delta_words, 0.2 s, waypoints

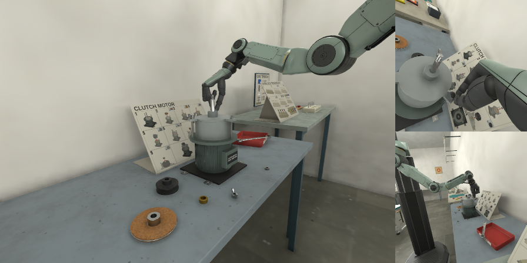R 68 92 810, 0 100 0, -100 0 -4, 0, tips 20 44 149, 22 64 151, 7 52 89, -13 48 80. Base. Camera 337, -1 24 97, 100 4 0

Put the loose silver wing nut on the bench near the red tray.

R up 5t500505498i501494498m500500500r500500499 B500500500
